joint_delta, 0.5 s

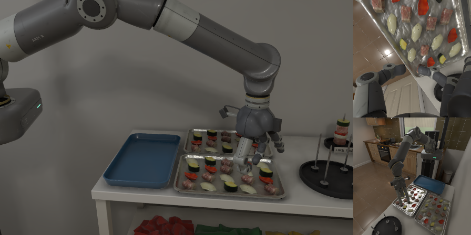R joints 24 62 22 59 -41 73 -65, 762 -156 83, 1 1 -100, 75 66 1, 26, tips 0 -26 158, 30 124 157, 0 24 160, -30 124 157. Torso joints 850. Base. Camera 455 -828 491, 14 93 -35, 99 -15 -1

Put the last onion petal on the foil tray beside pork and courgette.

R494501495490495517494499t500500500i500500500m500500500r500500500 B500500500
